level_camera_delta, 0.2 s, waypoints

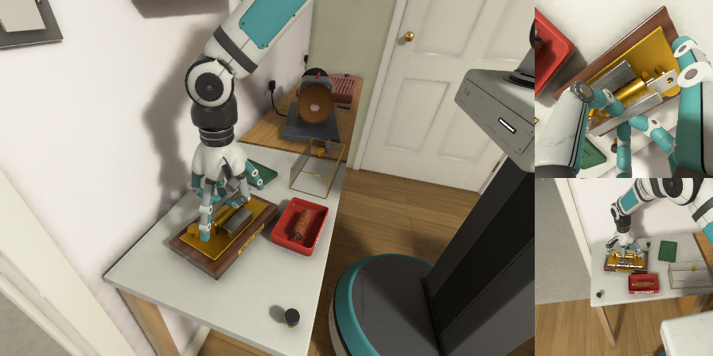R -84 357 402, 0 100 0, -84 0 54, 11, tips 0 -14 132, 90 -29 145, 8 11 133, -8 11 132, -89 -29 145. Camera 443, 1 59 81, 100 -2 0

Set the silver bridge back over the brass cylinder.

R501500500500500500489t500506495i501500500m498495497r501495497l500500500
